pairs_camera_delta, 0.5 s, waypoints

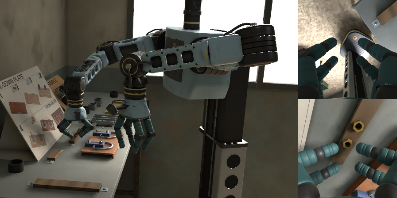R -294 157 1528, -4 97 24, 92 -6 39, 23, tips 19 -20 109, 19 19 109, -19 19 109, -19 -19 109. L -42 125 1048, -4 97 23, -70 -19 69, 33, tips 19 25 131, 19 -25 131, -19 -25 131, -19 25 131. Base. Camera 546, 4 -97 -24

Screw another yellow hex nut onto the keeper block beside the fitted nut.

R: position x=+0 y=+4 z=+1 rotation rx=-0.1 ry=+0.0 rz=+0.1 grip=-9 thumb thumb_x=+0 thumb_y=+5 thumb_z=+0 index index_x=+0 index_y=-5 index_z=+0 middle middle_x=+0 middle_y=-5 middle_z=+0 ring ring_x=+0 ring_y=+5 ring_z=+0 | L: position x=+0 y=+0 z=+0 grip=+1 thumb thumb_x=+0 thumb_y=+0 thumb_z=+0 index index_x=+0 index_y=+0 index_z=+0 middle middle_x=+0 middle_y=-1 middle_z=+0 ring ring_x=+0 ring_y=+0 ring_z=+0 | base forward=+0 left=+0 turn_left=+0.0
